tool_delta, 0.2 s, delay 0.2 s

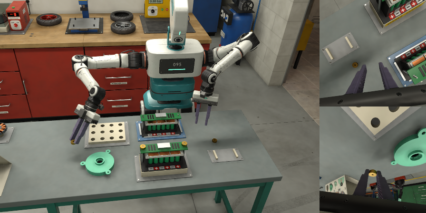R -380 992 1080, -42 76 -50, 76 -1 -65, 24. L 262 971 1229, -4 99 -15, -97 -1 23, 40. Base. Camera 1094, 2 58 81, 100 -4 0

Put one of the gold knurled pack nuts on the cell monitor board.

R565532430504501504490 L498424535506489445500 B500500500
